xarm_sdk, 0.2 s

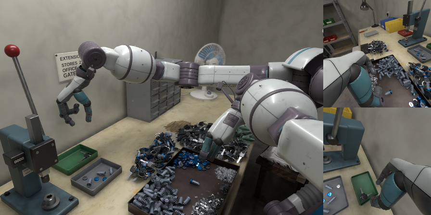R 985 -339 928, -21 2 -98, 97 -13 -21, 25, tips 21 25 153, 23 87 155, 9 54 93. L 582 -63 892, 21 -24 -95, -71 -71 2, 26, tips 24 -26 133, 25 -89 135, 8 -55 93. Camera 882 465 1290, -25 -89 -38, -97 26 3
right.set_servo_cartesian([985.2, -338.7, 928.3, -167.9, 0.3, 82.5])
right.set_gripper_position(178)
right.move_thumb(21.4, 25.3, 153.3)
right.move_index(22.7, 87.0, 154.9)
right.move_middle(8.9, 54.3, 92.8)
left.set_servo_cartesian([581.8, -63.4, 891.8, 178.9, -18.6, -44.5])
left.set_gripper_position(182)
left.move_thumb(23.7, -25.8, 133.2)
left.move_index(24.9, -88.7, 135.0)
left.move_middle(8.2, -54.7, 93.2)

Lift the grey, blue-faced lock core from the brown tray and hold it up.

right.set_servo_cartesian([988.9, -340.2, 927.9, -167.7, 0.3, 82.4])
right.set_gripper_position(147)
right.move_thumb(21.4, 29.4, 153.3)
right.move_index(22.7, 86.5, 154.8)
right.move_middle(8.6, 54.4, 93.1)
left.set_servo_cartesian([574.0, -66.6, 883.2, 178.7, -15.8, -44.0])
left.set_gripper_position(159)
left.move_thumb(24.3, -28.0, 133.0)
left.move_index(25.7, -85.5, 135.3)
left.move_middle(8.2, -54.2, 93.0)
